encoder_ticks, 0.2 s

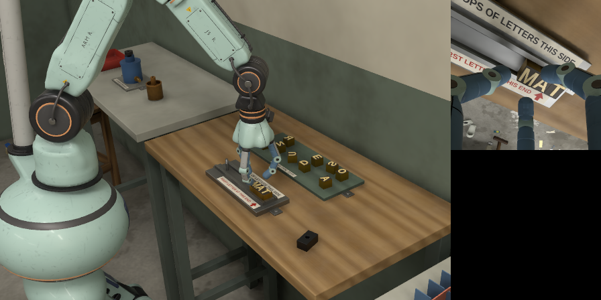R joints 36 20 117 8 37 48, 327 -246 63, -2 1 -100, 0 -100 -1, 36, tips 0 -26 146, 23 13 146, -22 13 146. Torso joints 269. Base. Camera -289 -1203 756, 43 76 -48, 85 -53 -8
2455,2275,3382,2139,2475,2594,36,0,-26,146,23,13,146,-22,13,146,269,0,0,2048

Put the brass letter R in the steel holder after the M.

2437,2264,3360,2131,2512,2661,36,0,-26,146,23,13,146,-22,13,146,269,0,0,2048
